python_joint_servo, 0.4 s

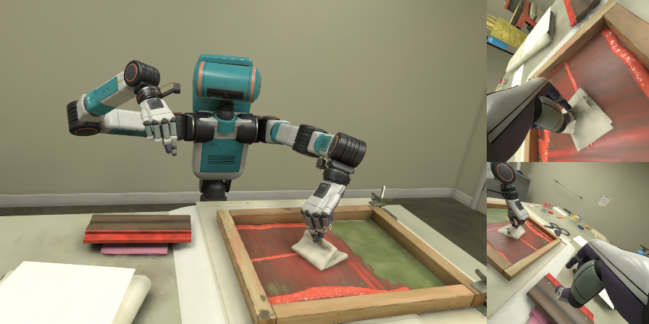R joints 119 64 -71 105 87 -75 37, 580 -240 207, 17 21 -96, 96 17 21, 21, tips 15 20 122, 15 75 123, 6 36 87, -9 31 78, -18 33 70. L joints 110 9 -74 25 94 -81 -60, 774 112 55, 14 24 -96, -33 93 18, 0, tips 15 -46 120, 16 -60 122, 7 -33 71, -8 -28 64, -17 -31 56. Torso joints 211. Camera 1465 -303 504, -90 26 -34, 24 96 10
right.servo_j([2.081, 1.114, -1.232, 1.838, 1.526, -1.315, 0.648])
right.gripper.move(0.021)
right.move_thumb(0.015, 0.020, 0.122)
right.move_index(0.015, 0.075, 0.123)
right.move_middle(0.006, 0.036, 0.087)
right.move_ring(-0.009, 0.031, 0.078)
right.move_little(-0.018, 0.033, 0.070)
left.servo_j([1.920, 0.156, -1.297, 0.431, 1.639, -1.405, -1.041])
left.gripper.move(0.000)
left.move_thumb(0.015, -0.046, 0.120)
left.move_index(0.016, -0.060, 0.122)
left.move_middle(0.007, -0.033, 0.071)
left.move_ring(-0.008, -0.028, 0.064)
left.move_little(-0.017, -0.031, 0.056)
torso.move(0.211)

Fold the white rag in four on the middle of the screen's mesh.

right.move_index(0.015, 0.076, 0.123)
right.move_little(-0.018, 0.033, 0.071)
left.servo_j([1.919, 0.151, -1.296, 0.419, 1.640, -1.405, -1.048])
left.move_thumb(0.017, -0.059, 0.114)
left.move_index(0.019, -0.044, 0.117)
left.move_middle(0.007, -0.033, 0.070)
left.move_ring(-0.008, -0.028, 0.062)
left.move_little(-0.016, -0.031, 0.057)
